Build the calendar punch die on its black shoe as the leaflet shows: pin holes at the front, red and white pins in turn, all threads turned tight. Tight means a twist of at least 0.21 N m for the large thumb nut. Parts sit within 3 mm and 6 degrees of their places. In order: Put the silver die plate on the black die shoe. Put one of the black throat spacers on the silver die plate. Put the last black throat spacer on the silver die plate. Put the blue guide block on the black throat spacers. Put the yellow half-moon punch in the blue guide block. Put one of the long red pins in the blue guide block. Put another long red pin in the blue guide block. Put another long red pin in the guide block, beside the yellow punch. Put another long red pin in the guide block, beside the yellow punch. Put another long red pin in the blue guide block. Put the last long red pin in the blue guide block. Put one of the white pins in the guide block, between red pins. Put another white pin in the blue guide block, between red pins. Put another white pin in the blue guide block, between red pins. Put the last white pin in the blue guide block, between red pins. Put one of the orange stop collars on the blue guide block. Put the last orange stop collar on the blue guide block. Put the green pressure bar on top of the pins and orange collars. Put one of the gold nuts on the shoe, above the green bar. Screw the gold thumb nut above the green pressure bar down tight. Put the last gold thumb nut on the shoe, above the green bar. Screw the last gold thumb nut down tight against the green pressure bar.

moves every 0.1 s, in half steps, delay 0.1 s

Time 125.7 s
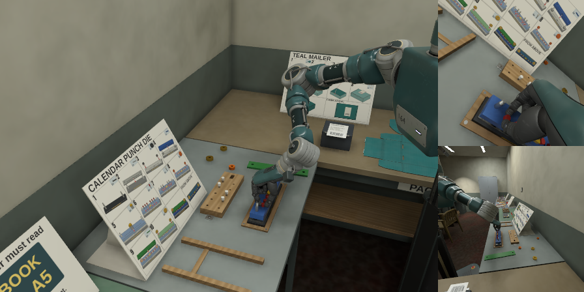C529 R534693503500600500407500536001t515535624i516556625m507545563r490543556l478542551e570618572

hold
Rt501506498i501494498
R501496497t500501500i500499500
Rt500499500i500501500
R501494497t500498500i500501500
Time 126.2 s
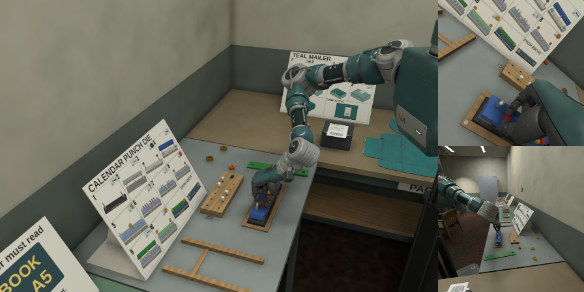C529 R534693503500600500407500536003t515533624i516557626m507545563r490543556l478542551e570618572

R495480503t500498500i500502500
R480468510t500498500i500503500e497472512
R453476523t500496500i499506500m500500502r500499502l500499501
R428492535m500498507r500498506l501498505
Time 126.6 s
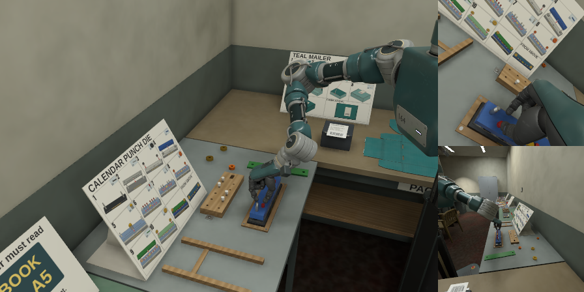C529 R529688506500600500407500536007t515530624i516560626m507545563r490543556l478542551e569614574

R413500540t500499500m500499504r500499503l500499503
R409502542m499499506r500499506l501499505
R413510540m499501504r500499505l501499504e491484500
R424520535
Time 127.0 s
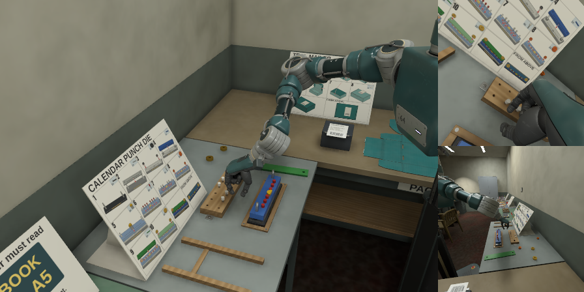C529 R510689515500600500407501536010t515529624i515564626m506544571r490541563l479540557e568610575

R452532521m500500502l500500502
R482540509m500500502r500500501l500500501
R498528501
Rm500500502
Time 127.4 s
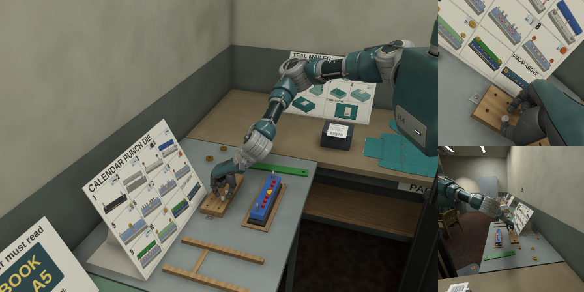C529 R503696518500600500407500536010t515529624i515564626m506544573r490541565l479539559e567612573

hold
hold
R502502499t500505500i501494500
hold
